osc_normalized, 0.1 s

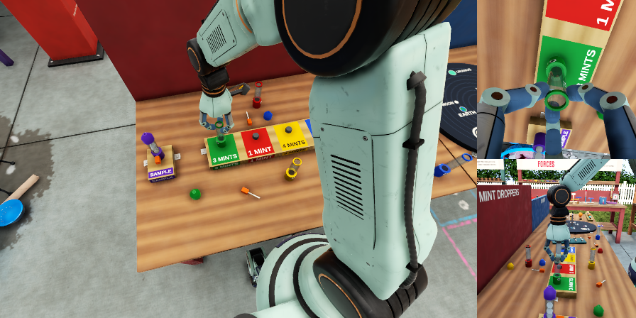R 446 155 140, -1 0 -100, -94 33 1, 19, tips 0 -18 145, 12 13 145, -17 4 145. Base. Head -14 62. Camera 34 195 685, 45 -11 -88, -24 -97 0

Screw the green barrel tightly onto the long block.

[0.000, 0.000, 0.000, 0.000, 0.002, 0.218, 0.92, 0.000, -0.062, 0.031, 0.060, 0.065, 0.049, -0.088, 0.029, 0.050, 0.000, 0.000, 0.000, 0.000, 0.000]
